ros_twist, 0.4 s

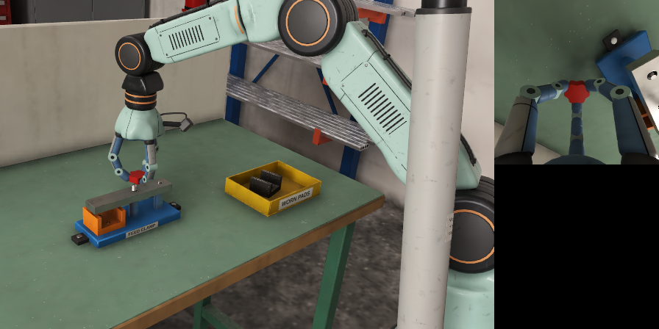R 542 214 45, 0 0 -100, -45 89 0, 28, tips 0 -21 146, 19 11 146, -20 12 146. Base. Camera -306 719 536, 66 -63 -42, -65 -75 11

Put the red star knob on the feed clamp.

twist: {linear: {x: -0.095, y: 0.068, z: 0.095}, angular: {x: 0.00, y: -0.01, z: 1.58}}
gripper: {position: 0.013}
thumb: {thumb_x: 0.000, thumb_y: 0.006, thumb_z: -0.005}
index: {index_x: -0.009, index_y: -0.005, index_z: -0.011}
middle: {middle_x: 0.009, middle_y: -0.004, middle_z: -0.009}
cmd_vel: {linear: {x: 0.000, y: 0.000}, angular: {z: 0.000}}
